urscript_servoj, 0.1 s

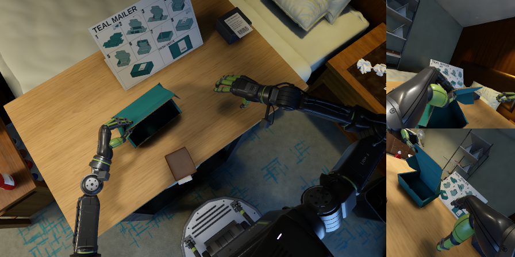R joints 50 80 -47 122 69 -39 21, 484 -271 197, 34 17 -93, 83 41 38, 96, tips 15 -12 123, 21 104 125, 4 106 125, -12 107 122, -29 104 102. L joints 57 46 -58 91 139 -18 -11, 584 76 245, 6 -95 -30, -90 8 -43, 0, tips 15 -37 124, 17 -49 124, 4 -53 125, -13 -53 121, -27 -53 110. Torso joints 361. Base. Camera 225 81 1125, 25 -18 -95, -58 -81 1
servoj([0.8757, 1.4040, -0.8158, 2.1366, 1.2059, -0.6866, 0.3683]) # right
rq_move(0) # right
set_thumb([0.015, -0.012, 0.123]) # right
set_index([0.021, 0.104, 0.125]) # right
set_middle([0.004, 0.106, 0.125]) # right
set_ring([-0.012, 0.107, 0.122]) # right
set_little([-0.029, 0.104, 0.102]) # right
servoj([0.9919, 0.8034, -1.0111, 1.5871, 2.4195, -0.3058, -0.2004]) # left
rq_move(255) # left
set_thumb([0.015, -0.037, 0.124]) # left
set_index([0.017, -0.049, 0.124]) # left
set_middle([0.004, -0.053, 0.125]) # left
set_ring([-0.013, -0.053, 0.121]) # left
set_little([-0.027, -0.053, 0.110]) # left
set_torso([0.361])
set_base([0.000, 0.000, 0.0000])

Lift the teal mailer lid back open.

servoj([0.8767, 1.4023, -0.8157, 2.1342, 1.2083, -0.6878, 0.3657]) # right
set_thumb([0.015, -0.013, 0.123]) # right
set_index([0.021, 0.106, 0.124]) # right
servoj([1.0486, 0.7865, -1.0881, 1.5306, 2.4138, -0.3179, -0.1192]) # left
set_thumb([0.019, -0.064, 0.112]) # left
set_index([0.019, -0.031, 0.115]) # left
set_middle([0.004, -0.053, 0.124]) # left
set_ring([-0.012, -0.046, 0.118]) # left
set_little([-0.029, -0.049, 0.109]) # left
set_base([0.000, 0.000, 0.0001])
